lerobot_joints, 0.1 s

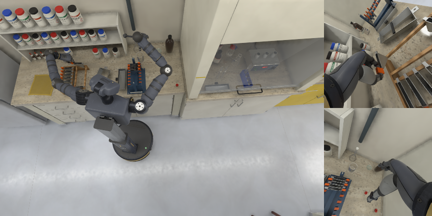R joints 107 28 -70 85 -109 98 -128, 599 -118 478, 0 0 -100, 100 0 0, 96, tips 15 -12 123, 21 106 124, 4 106 125, -13 107 122, -28 104 102. L joints 45 66 -22 48 100 -94 -106, 499 604 179, 24 7 -97, -26 97 0, 7, tips 15 -32 124, 16 -64 125, 6 -44 65, -10 -42 58, -22 -41 52. Torso joints 838. Base. Camera -382 -475 1690, 35 7 -93, 18 -98 -1
{"right_j1.pos": 106.5, "right_j2.pos": 28.3, "right_j3.pos": -69.5, "right_j4.pos": 85.1, "right_j5.pos": -108.9, "right_j6.pos": 98.4, "right_j7.pos": -127.9, "right_grip.pos": 100, "right_thumb_x.pos": 14.9, "right_thumb_y.pos": -12.0, "right_thumb_z.pos": 123.1, "right_index_x.pos": 21.1, "right_index_y.pos": 105.6, "right_index_z.pos": 124.2, "right_middle_x.pos": 3.9, "right_middle_y.pos": 106.3, "right_middle_z.pos": 125.3, "right_ring_x.pos": -12.5, "right_ring_y.pos": 106.7, "right_ring_z.pos": 121.6, "right_little_x.pos": -28.2, "right_little_y.pos": 104.4, "right_little_z.pos": 102.2, "left_j1.pos": 45.2, "left_j2.pos": 66.4, "left_j3.pos": -21.9, "left_j4.pos": 48.3, "left_j5.pos": 99.6, "left_j6.pos": -93.6, "left_j7.pos": -106.2, "left_grip.pos": 7, "left_thumb_x.pos": 14.8, "left_thumb_y.pos": -31.9, "left_thumb_z.pos": 124.1, "left_index_x.pos": 15.6, "left_index_y.pos": -63.6, "left_index_z.pos": 125.5, "left_middle_x.pos": 6.1, "left_middle_y.pos": -44.1, "left_middle_z.pos": 64.5, "left_ring_x.pos": -9.7, "left_ring_y.pos": -41.8, "left_ring_z.pos": 57.9, "left_little_x.pos": -21.5, "left_little_y.pos": -41.1, "left_little_z.pos": 52.3, "t1.pos": 837.8, "forward.pos": 0.0, "left.pos": 0.0, "turn_left.pos": 0.0}

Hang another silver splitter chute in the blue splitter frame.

{"right_j1.pos": 106.5, "right_j2.pos": 28.4, "right_j3.pos": -69.5, "right_j4.pos": 85.2, "right_j5.pos": -108.9, "right_j6.pos": 98.4, "right_j7.pos": -127.8, "right_grip.pos": 100, "right_thumb_x.pos": 14.9, "right_thumb_y.pos": -12.0, "right_thumb_z.pos": 123.1, "right_index_x.pos": 21.1, "right_index_y.pos": 105.6, "right_index_z.pos": 124.3, "right_middle_x.pos": 3.9, "right_middle_y.pos": 106.3, "right_middle_z.pos": 125.3, "right_ring_x.pos": -12.6, "right_ring_y.pos": 106.7, "right_ring_z.pos": 121.6, "right_little_x.pos": -28.2, "right_little_y.pos": 104.3, "right_little_z.pos": 102.2, "left_j1.pos": 46.1, "left_j2.pos": 69.4, "left_j3.pos": -23.2, "left_j4.pos": 55.0, "left_j5.pos": 102.7, "left_j6.pos": -93.9, "left_j7.pos": -100.1, "left_grip.pos": 0, "left_thumb_x.pos": 16.1, "left_thumb_y.pos": -37.8, "left_thumb_z.pos": 123.0, "left_index_x.pos": 16.6, "left_index_y.pos": -56.7, "left_index_z.pos": 123.5, "left_middle_x.pos": 6.0, "left_middle_y.pos": -44.1, "left_middle_z.pos": 64.4, "left_ring_x.pos": -9.8, "left_ring_y.pos": -41.4, "left_ring_z.pos": 58.0, "left_little_x.pos": -21.1, "left_little_y.pos": -41.0, "left_little_z.pos": 52.4, "t1.pos": 837.8, "forward.pos": 0.0, "left.pos": 0.0, "turn_left.pos": 0.0}
